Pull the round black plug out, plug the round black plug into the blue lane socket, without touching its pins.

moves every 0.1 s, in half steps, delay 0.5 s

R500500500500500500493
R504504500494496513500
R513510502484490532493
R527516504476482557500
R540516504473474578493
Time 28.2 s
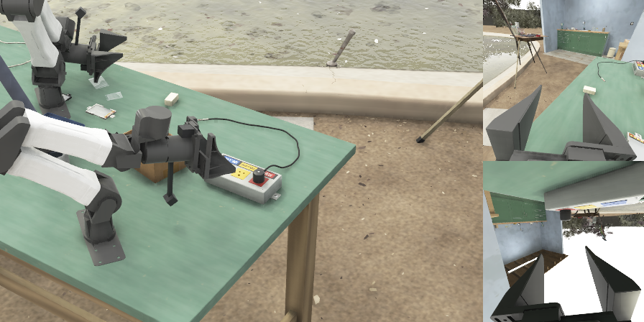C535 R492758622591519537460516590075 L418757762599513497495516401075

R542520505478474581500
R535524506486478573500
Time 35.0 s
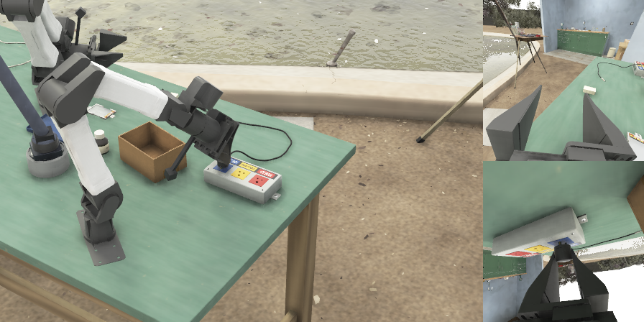C535 R489773646555569547434502575026 L418757762599513497495516401075

R470598479488500516500
R468596475485500517500
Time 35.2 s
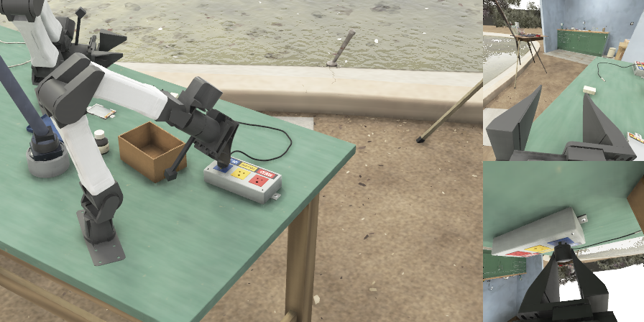C535 R489774646555569547434502575026 L418757762599513497495516401075

R466594474484500519500
R468588475
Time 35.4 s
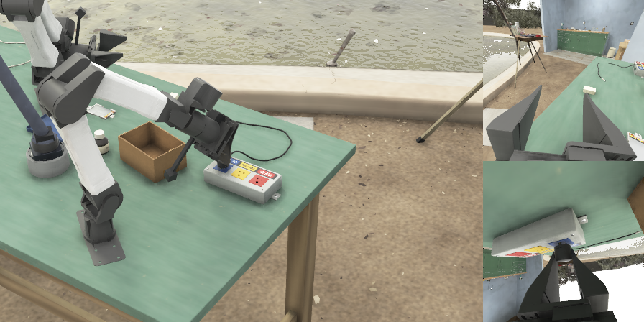C535 R489774646556568547434502575026 L418757762599513497495516401075

R477562482488500514500
R487532489494500508500
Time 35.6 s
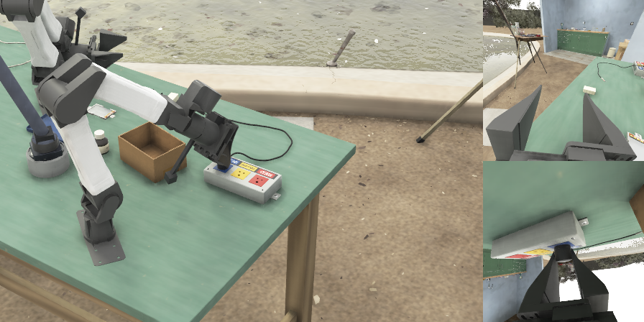C535 R490775646557567548434502575026 L418757762599513497495516401075

R493506496497500505500
R497484501497500505500
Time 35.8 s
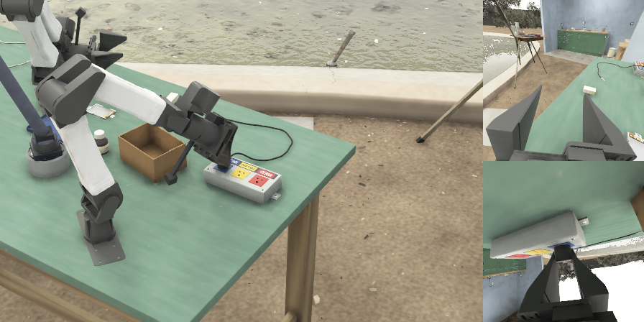C535 R490775646557566548434502575026 L418757762599513497495516401075

R498486499497500505500
R498486499
R497486501
hold
R497488501499500502528
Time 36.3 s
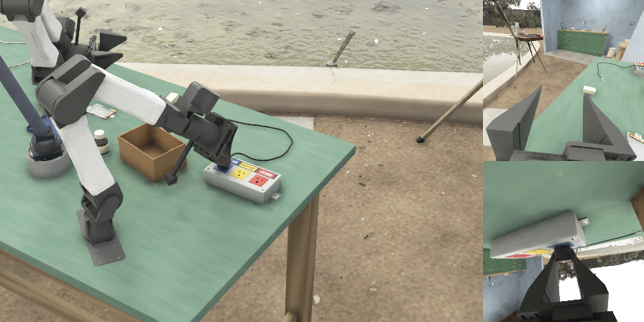C535 R490775646557566548434502575026 L418757762599513497495516401075

R497492501
R498496499
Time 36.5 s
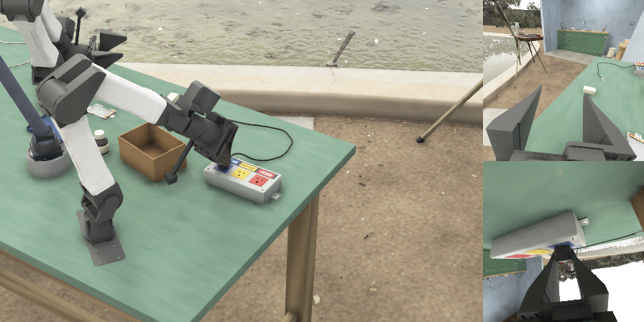C535 R490775646556567548434502575026 L418757762599513497495516401075

R499496502
R499494502
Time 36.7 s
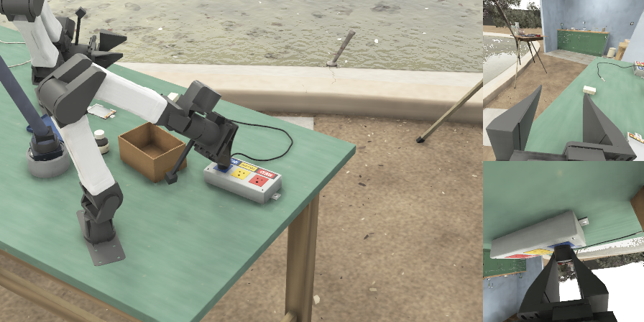C535 R490775646556568548434502575026 L418757762599513497495516401075

R495486497
R488476492
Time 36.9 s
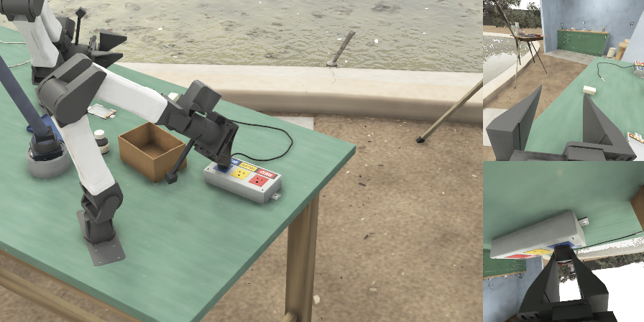C535 R489775646556568547434502575047 L418757762599513497495516401075

R481458484
R477440480
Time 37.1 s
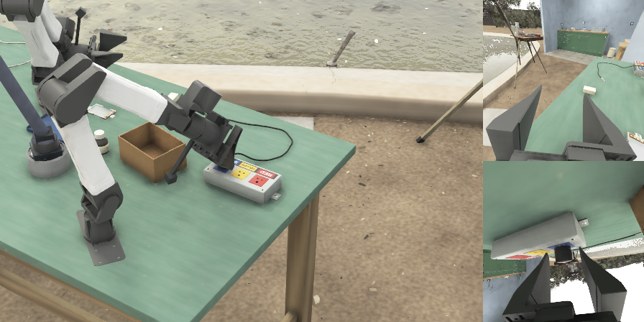C535 R489775646556568547434502575054 L418757762599513497495516401075

R472428475
R471426473
R475438474
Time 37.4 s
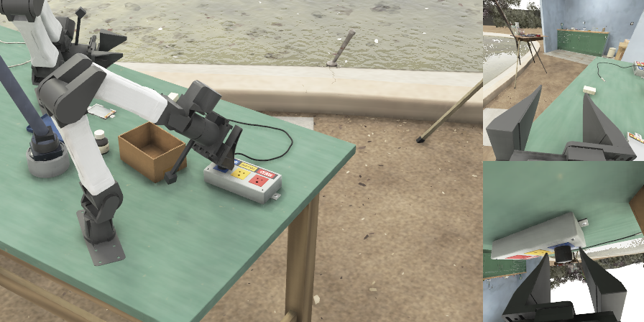C535 R489775645555569547434502575054 L418757762599513497495516401075

R480452481
R488466488
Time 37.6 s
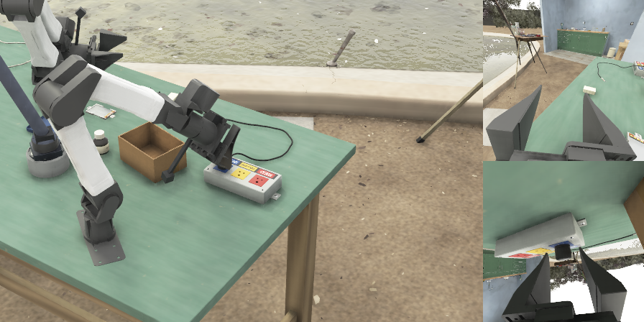C535 R487772644555569547434502575054 L418757762599513497495516401075

R494476495
hold
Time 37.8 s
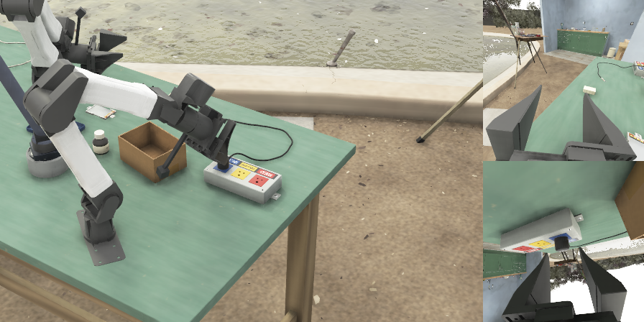C535 R484767642555569547434501575054 L418757762599513497495516401075

R500486500
hold
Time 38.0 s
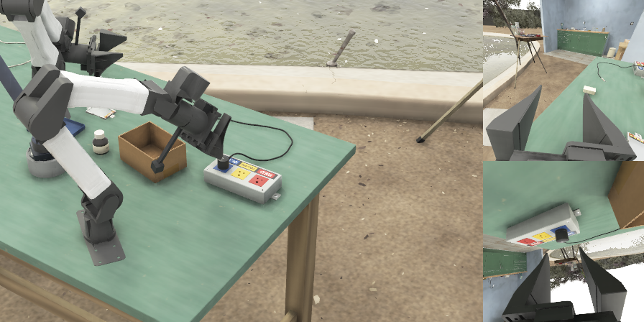C535 R482762640556568547434501575054 L418757762599513497495516401075

hold
hold
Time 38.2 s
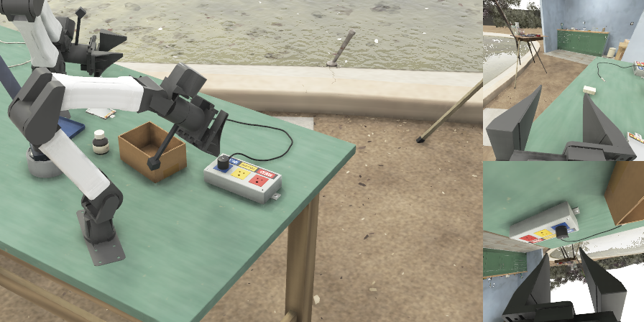C535 R481760639555569547434501575054 L418757762599513497495516401075

hold
hold
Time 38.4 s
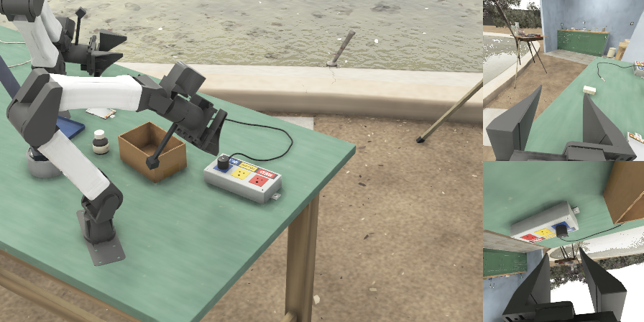C535 R481760639555569547434501575054 L418757762599513497495516401075

hold
hold
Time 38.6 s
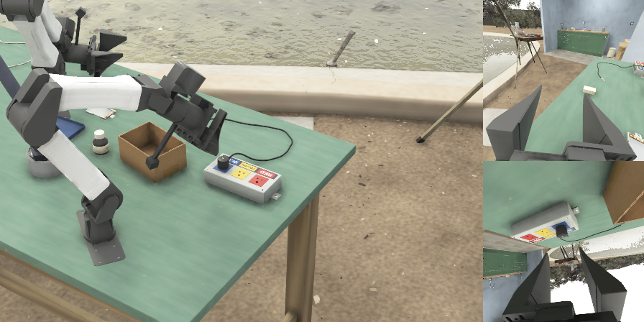C535 R480760639555569547434501575054 L418757762599513497495516401075

hold
hold
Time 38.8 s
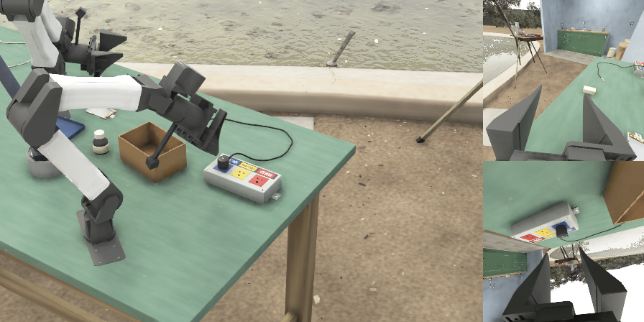C535 R480760639555569547434501575054 L418757762599513497495516401075

hold
hold
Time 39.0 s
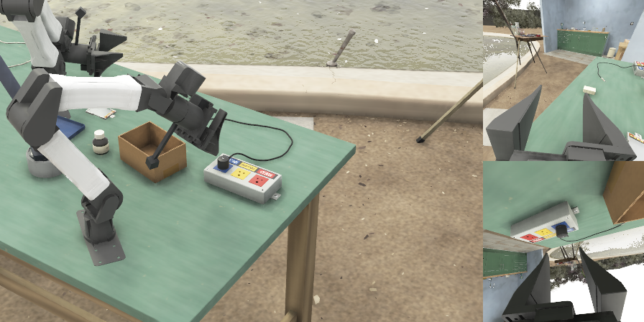C535 R480760639555569547434501575054 L418757762599513497495516401075

done
